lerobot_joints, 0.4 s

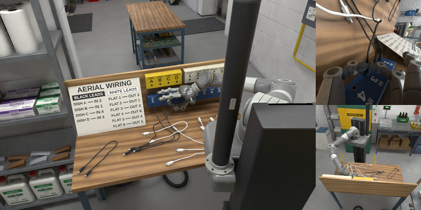R joints 38 107 80 91 -74 54 -82, 596 319 86, -10 80 -60, -13 59 80, 0, tips 0 -14 159, 30 102 173, 0 6 161, -30 103 173. Torso joints 881. Base. Camera -558 301 944, 80 7 -59, 5 -100 -4
{"j1.pos": 38.4, "j2.pos": 106.9, "j3.pos": 79.9, "j4.pos": 90.8, "j5.pos": -74.3, "j6.pos": 54.2, "j7.pos": -82.2, "grip.pos": 0, "thumb_x.pos": 0.0, "thumb_y.pos": -14.4, "thumb_z.pos": 158.8, "index_x.pos": 30.3, "index_y.pos": 101.8, "index_z.pos": 172.9, "middle_x.pos": 0.0, "middle_y.pos": 5.9, "middle_z.pos": 161.3, "ring_x.pos": -30.3, "ring_y.pos": 102.7, "ring_z.pos": 172.8, "t1.pos": 881.2, "forward.pos": 0.0, "left.pos": 0.0, "turn_left.pos": 0.0}

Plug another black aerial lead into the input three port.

{"j1.pos": 38.7, "j2.pos": 106.8, "j3.pos": 80.0, "j4.pos": 91.0, "j5.pos": -74.4, "j6.pos": 53.9, "j7.pos": -82.0, "grip.pos": 13, "thumb_x.pos": 0.0, "thumb_y.pos": -22.1, "thumb_z.pos": 158.8, "index_x.pos": 30.3, "index_y.pos": 124.0, "index_z.pos": 157.8, "middle_x.pos": 0.0, "middle_y.pos": 20.2, "middle_z.pos": 159.7, "ring_x.pos": -30.3, "ring_y.pos": 124.2, "ring_z.pos": 157.3, "t1.pos": 881.3, "forward.pos": -0.1, "left.pos": 0.0, "turn_left.pos": 0.0}
